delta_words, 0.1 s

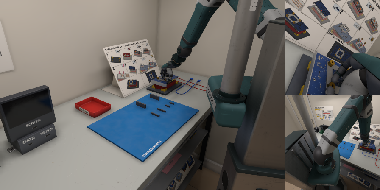R 151 412 1074, 0 100 1, -49 -1 87, 4, tips 19 33 105, 18 60 107, 7 43 71. Base. Camera 478, 1 43 90, 100 -2 0

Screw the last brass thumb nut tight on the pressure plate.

R away 1 tipaway 0 open 3t495499500i505501500m500500500 B500500500
